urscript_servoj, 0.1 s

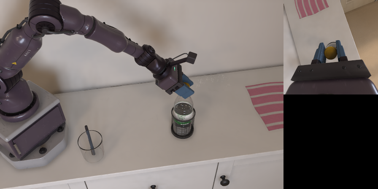R joints -16 40 34 104 75 -22 97, 408 350 1006, 57 39 -72, 57 -82 0, 31. Camera 740 -250 1646, -47 54 -70, 79 61 -5
servoj([-0.2846, 0.6982, 0.5929, 1.8137, 1.3031, -0.3823, 1.7005])
rq_move(172)

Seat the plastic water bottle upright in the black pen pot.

servoj([-0.2844, 0.7010, 0.5933, 1.8137, 1.2965, -0.3837, 1.7060])
rq_move(121)
